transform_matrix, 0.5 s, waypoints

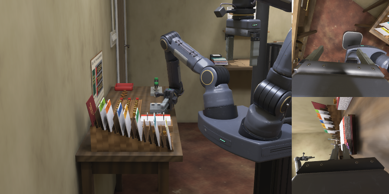R 228 -425 81, 68 71 -20, -8 -20 -98, 13. L 302 325 444, 0 0 -100, 0 -100 0, 110. Base. Camera 981 1258 619, -35 -90 -25, -93 37 -1
right matrix: 0.732 -0.081 0.677 0.228 -0.677 -0.196 0.709 -0.425 0.076 -0.977 -0.198 0.081; gripper: 0.013
left matrix: 1.000 -0.001 -0.002 0.302 -0.001 -1.000 0.000 0.325 -0.002 0.000 -1.000 0.444; gripper: 0.110
base: 0.000 0.000 0.000

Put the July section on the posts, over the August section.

right matrix: 0.900 0.222 0.375 0.333 -0.217 -0.517 0.828 -0.384 0.377 -0.827 -0.417 0.149
left matrix: 1.000 0.000 -0.002 0.303 0.000 -1.000 0.000 0.326 -0.002 0.000 -1.000 0.444
